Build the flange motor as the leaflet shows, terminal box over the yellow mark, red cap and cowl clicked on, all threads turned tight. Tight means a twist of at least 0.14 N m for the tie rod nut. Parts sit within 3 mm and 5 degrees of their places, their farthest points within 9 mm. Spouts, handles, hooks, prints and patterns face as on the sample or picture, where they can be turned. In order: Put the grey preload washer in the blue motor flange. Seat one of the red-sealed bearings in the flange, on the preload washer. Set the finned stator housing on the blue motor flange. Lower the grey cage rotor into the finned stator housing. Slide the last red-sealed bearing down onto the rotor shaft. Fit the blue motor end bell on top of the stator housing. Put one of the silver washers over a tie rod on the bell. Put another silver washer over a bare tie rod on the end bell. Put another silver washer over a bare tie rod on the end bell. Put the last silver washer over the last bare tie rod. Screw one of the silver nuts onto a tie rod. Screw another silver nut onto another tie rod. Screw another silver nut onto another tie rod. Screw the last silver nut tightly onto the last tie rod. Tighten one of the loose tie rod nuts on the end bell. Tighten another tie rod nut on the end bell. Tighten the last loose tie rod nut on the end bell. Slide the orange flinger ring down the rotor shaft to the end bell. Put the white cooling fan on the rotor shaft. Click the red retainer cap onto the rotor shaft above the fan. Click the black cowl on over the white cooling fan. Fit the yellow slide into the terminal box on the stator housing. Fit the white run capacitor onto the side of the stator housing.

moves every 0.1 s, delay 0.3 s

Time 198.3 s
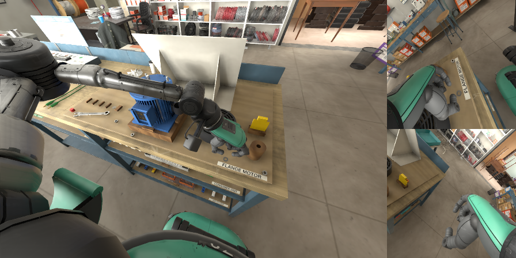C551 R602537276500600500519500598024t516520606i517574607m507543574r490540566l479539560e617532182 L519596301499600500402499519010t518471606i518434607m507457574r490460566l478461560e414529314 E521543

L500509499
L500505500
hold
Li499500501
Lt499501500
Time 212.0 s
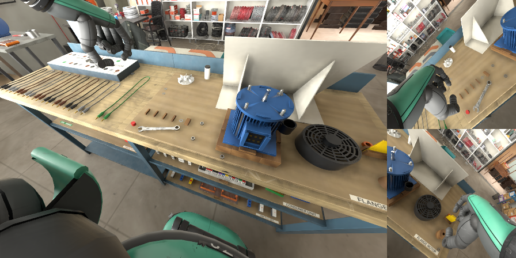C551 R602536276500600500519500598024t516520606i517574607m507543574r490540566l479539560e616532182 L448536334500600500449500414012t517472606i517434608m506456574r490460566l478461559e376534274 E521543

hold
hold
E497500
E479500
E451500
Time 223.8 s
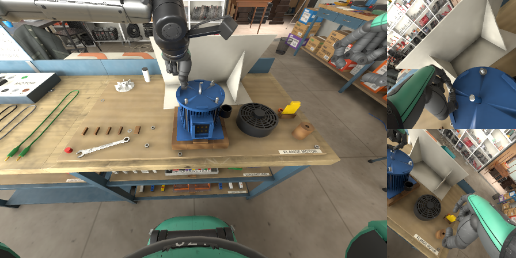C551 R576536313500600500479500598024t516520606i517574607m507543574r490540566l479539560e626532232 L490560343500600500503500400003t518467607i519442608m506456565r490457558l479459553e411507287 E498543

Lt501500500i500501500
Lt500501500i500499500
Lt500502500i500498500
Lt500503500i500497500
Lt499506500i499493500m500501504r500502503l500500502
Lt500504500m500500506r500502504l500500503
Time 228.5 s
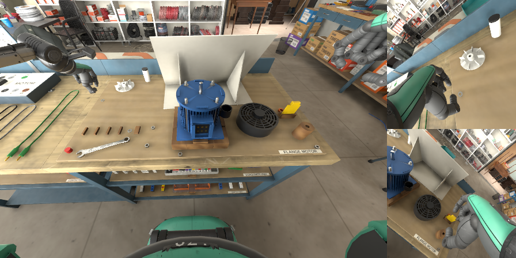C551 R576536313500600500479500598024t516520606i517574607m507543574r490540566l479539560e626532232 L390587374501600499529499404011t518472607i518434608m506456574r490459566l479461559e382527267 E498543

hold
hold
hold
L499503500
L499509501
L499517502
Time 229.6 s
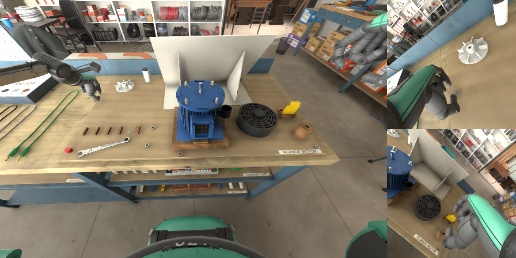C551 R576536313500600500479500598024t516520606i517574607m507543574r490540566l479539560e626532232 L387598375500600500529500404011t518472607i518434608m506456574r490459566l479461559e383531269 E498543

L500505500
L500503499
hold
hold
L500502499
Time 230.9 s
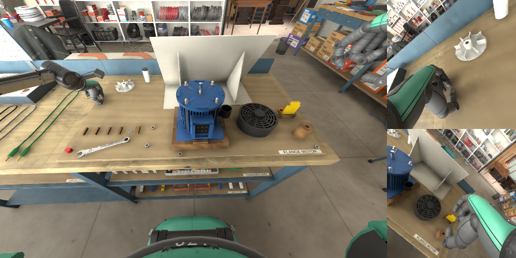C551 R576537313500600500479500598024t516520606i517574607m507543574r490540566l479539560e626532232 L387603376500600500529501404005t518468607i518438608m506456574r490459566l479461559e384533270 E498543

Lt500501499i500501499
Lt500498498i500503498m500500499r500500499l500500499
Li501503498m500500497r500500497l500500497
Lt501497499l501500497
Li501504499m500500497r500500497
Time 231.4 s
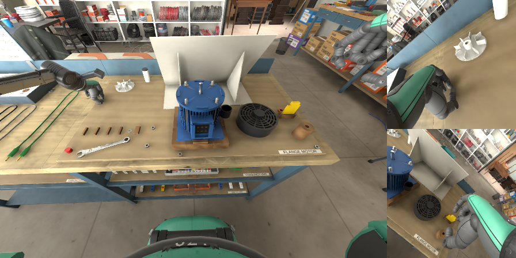C551 R576536313500600500479500598024t516520606i517574607m507543574r490540566l479539560e626532232 L387603375500600500529501404003t518467606i518442608m506456574r490459566l479461559e383534270 E498543

Lm500500497r500500497l501499498
Lm500500497l500500498
L500500499t500496498m500500497r500500497l500500498
L500496499
L501489499m500500497r499499498l500499498
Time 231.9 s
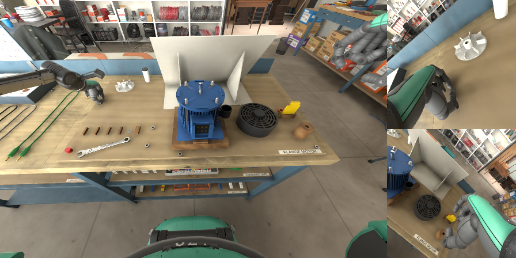C551 R576536313500600500479500598024t516520606i517574607m507543574r490540566l479539560e626532232 L387603375500600500529500404002t518467606i519442608m506456570r490460562l479461556e383533270 E498543

L505480498e498490497
L512475494500502500500e496487494
L524475488500504500500i500505498m500499499r500499499l500499499
L535479481499505500500
L542479478500506500500
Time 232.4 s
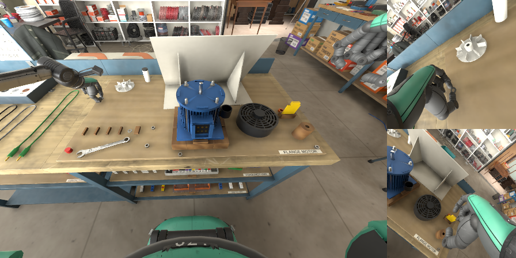C551 R576536313500600500479500598024t516520606i517574607m507543574r490540566l479539560e626532232 L388599375500600500529500404002t518466606i519442608m506456565r490459559l479460553e383532269 E498543

L545479476500507500500
L547479475499507499500
L547478476499507499500e498491495
L547478476499507500500e499490496
L547479475499507500500e501491500
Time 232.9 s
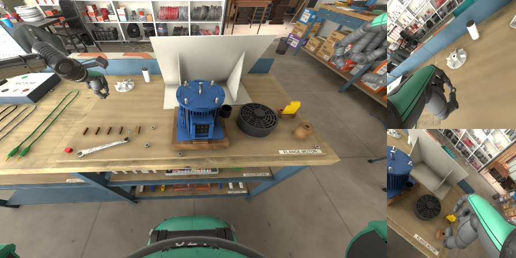C551 R576536313500600500479500598024t516520606i517574607m507543574r490540566l479539560e626532232 L406587366499600501520501402003t518466606i518442608m506455564r490458558l478459552e379527262 E498543

L547479476499507500500e502491502
L546479476499507500500e505490505
L547478476500507500500e506490507
L547479475500507500500e507489508
L546479476499507500500e510487511
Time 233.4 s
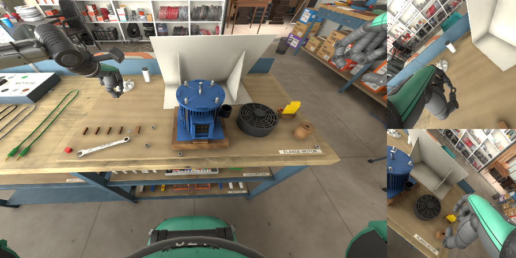C551 R576536313500600500479500598024t516520606i517574607m507543574r490540566l479539560e626532232 L430576353500600500508500400003t518466606i518442608m506455564r490458558l478459552e379523261 E498543

L546479477499507499500e513485513
L546479476499507499500e514484513
L546478476500507500500
L547479476500507500500
L546479476500507500500
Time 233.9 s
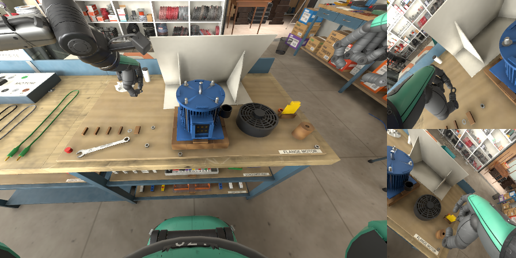C551 R576536313500600500479500598024t516520606i517574607m507543574r490540566l479539560e626532232 L455565340500600500495500400003t518466606i518442608m506455564r490458558l478459552e383516266 E498543

L543481477499507500500e523481514
L539483480499506500500
L531488484500505499500
L522494488500504499500t499498499i501504497m500500501l500500501
L511502494i501503498m500500502r500500501
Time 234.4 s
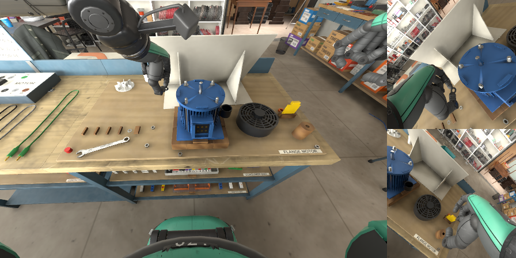C551 R576536313500600500479500598024t516520606i517574607m507543574r490540566l479539560e626532232 L481553327499600500482500402003t518466606i518442608m506455564r490458558l478459552e396505275 E498543

L504507498m500501503r500500502l501501502
L501507500t500498499
hold
hold
hold
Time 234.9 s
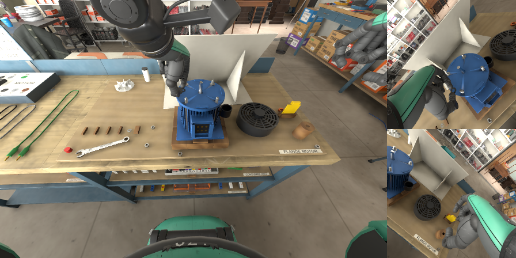C551 R576536313500600500479500598024t516520606i517574607m507543574r490540566l479539560e626532232 L489552322500600500478500403002t517467607i519442608m506456566r490458559l478459553e400504278 E498543

L502503499
L504506499
L504508499
L503507499
L502504499
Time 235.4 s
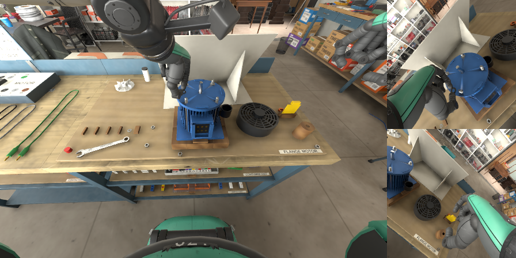C551 R576536313500600500479500598024t516520606i517574607m507543574r490540566l479539560e626532232 L490553322500600500478500403002t517467607i519442608m506456567r490458560l479460554e400504278 E498543

hold
hold
hold
L500502500
L500504500
L499506500
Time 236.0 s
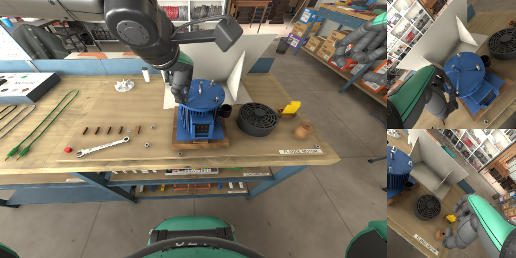C551 R576536313500600500479500598024t516520606i517574607m507543574r490540566l479539560e626532232 L491556322500600500478500403002t517467607i519442608m506456567r490458560l479460554e401505279 E498543

L499506500
L500507500
L500507500
Le501499500
L500501500
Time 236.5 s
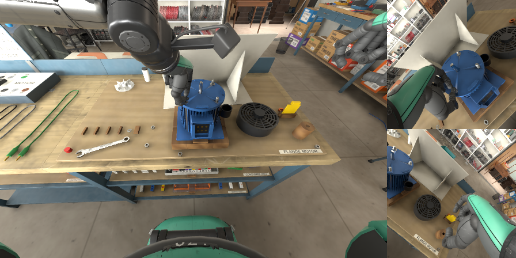C551 R576536313500600500479500598024t516520606i517574607m507543574r490540566l479539560e626532232 L491559322500600500478500403002t517467607i519442608m506456567r490458560l479460554e401506280 E498543

hold
hold
Li500502499m500500501r500500501
Lt500499500i500501500m500500501r500500501
Lt500501500i500499500m500500499r500500499
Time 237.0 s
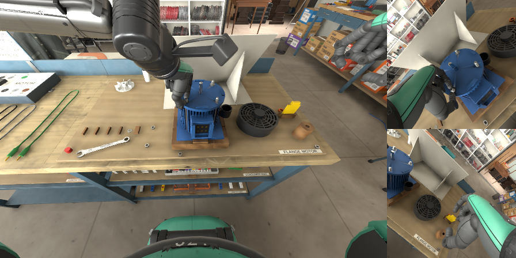C551 R576536313500600500479500598024t516520606i517574607m507543574r490540566l479539560e626532232 L491560322500600500477500403002t517467607i519442608m506456567r490458560l479460554e401506280 E498543

Lt500502500i500498500m500500499r500500499
Lt500503500i500497500
Lt500506501i499493500m500500503r500500502l500500502
Lt500504500m500500505r500501505
Lm500500506
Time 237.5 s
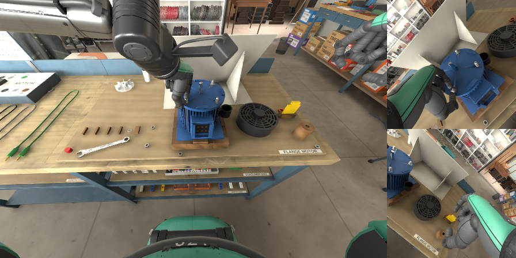C551 R576536313500600500479500598024t516520606i517574607m507543574r490540566l479539560e626532232 L491560322500600500478500403003t517467607i519441608m506456567r490458560l479460554e401506280 E498543

L500499499r500501503l500500502
L500496499r500500502
L500491500m500500501l500500502
L500485500
L500481500
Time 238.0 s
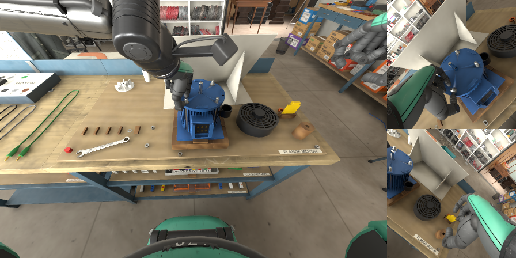C551 R576536313500600500479500598024t516520606i517574607m507543574r490540566l479539560e626532232 L491560322500600500478500403012t517472607i518434608m506457573r490460564l478460556e401506280 E498543

L500482500l500501501
L500488500
L500494500
hold
hold
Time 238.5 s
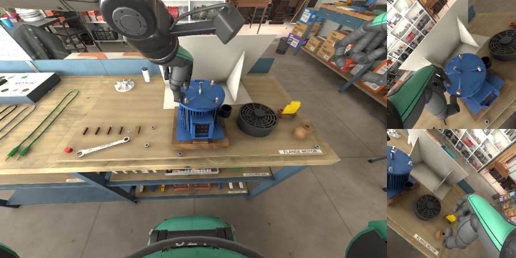C551 R576536313500600500479500598024t516520606i517574607m507543574r490540566l479539560e626532232 L491553322500600500478500403012t517472607i518434608m506457574r490459566l478460559e401504279 E498543

hold
L496502500t500499500
L490504500500501500500
L481508500500502500500e483506489
L472511501500503500500
L463515502500504500500
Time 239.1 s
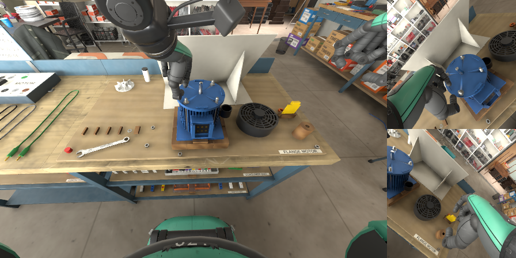C551 R576536313500600500479500598024t516520606i517574607m507543574r490540566l479539560e626532232 L490552322500600500477500403011t517472607i518434608m506457574r490459566l478461559e401504278 E498543

L457519502500504500500
L455522503500504500500
L454524504500505500500
L455526506500505500500e475523466
L456527507500505500500
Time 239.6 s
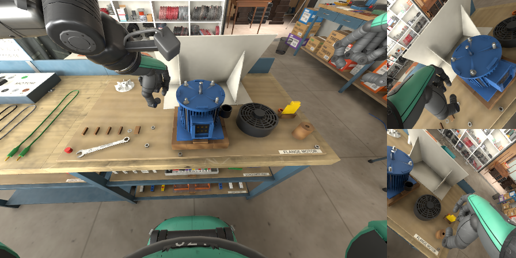C551 R576536313500600500479500598024t516520606i517574607m507543574r490540566l479539560e626532232 L473560323500600500471500404011t517472607i518434608m506457574r490459566l478461559e387512269 E498543

L458528508500505500500
L459530509500504500500
L462529509500504500500
L465528508500504500500
L474525506500503500500
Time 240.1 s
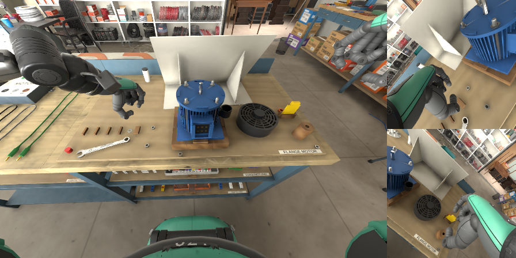C551 R576536313500600500479500598024t516520606i517574607m507543574r490540566l479539560e626532232 L449575327500600500463500407011t517472607i518434608m506457574r490459566l478461559e374525252 E498543

L484522504
L493517502
L497512501
L500506500
hold
